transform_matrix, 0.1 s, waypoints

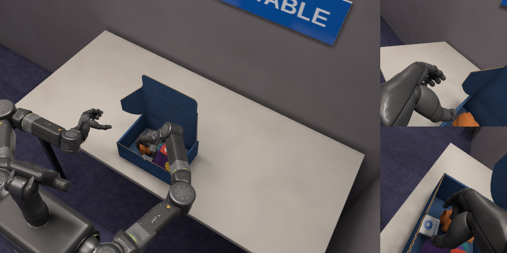R 534 28 893, -16 3 -99, 1 100 3, 43, tips 15 7 125, 15 87 126, 6 43 74, -10 40 66, -21 39 60. L 485 193 1054, 75 -33 -57, -40 -92 0, 66, tips 15 -6 125, 21 -87 126, 4 -87 126, -13 -88 122, -27 -90 109. Base. Camera -141 -565 2297, 52 29 -81, 54 -84 4
right matrix: -0.988 0.014 -0.156 0.534 0.009 0.999 0.032 0.028 0.156 0.030 -0.987 0.893; gripper: 0.043; thumb: 0.015 0.007 0.125; index: 0.015 0.087 0.126; middle: 0.006 0.043 0.074; ring: -0.010 0.040 0.066; little: -0.021 0.039 0.060
left matrix: 0.528 -0.396 0.751 0.485 -0.226 -0.918 -0.325 0.193 0.818 0.002 -0.575 1.054; gripper: 0.066; thumb: 0.015 -0.006 0.125; index: 0.021 -0.087 0.126; middle: 0.004 -0.087 0.126; ring: -0.013 -0.088 0.122; little: -0.027 -0.090 0.109
base: 0.000 0.000 0.000

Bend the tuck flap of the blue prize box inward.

right matrix: -0.993 0.060 -0.104 0.536 0.056 0.998 0.041 0.022 0.106 0.035 -0.994 0.956; thumb: 0.015 0.006 0.125
left matrix: 0.527 -0.406 0.747 0.485 -0.234 -0.914 -0.332 0.193 0.817 0.000 -0.576 1.055; gripper: 0.067; middle: 0.004 -0.088 0.126; little: -0.028 -0.090 0.109
